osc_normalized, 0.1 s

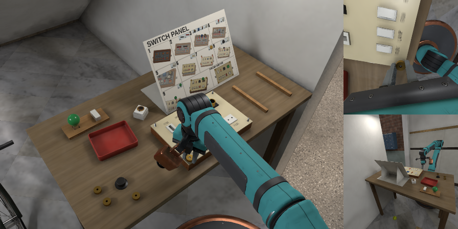R 290 -113 897, 0 0 -100, -98 -18 0, 24. Base. Camera -13 387 1710, 42 -55 -72, -78 -62 2

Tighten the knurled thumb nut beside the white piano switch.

[-0.003, 0.003, -0.001, 0.002, 0.001, -0.324, 0.73, 0.000, 0.000, 0.000]
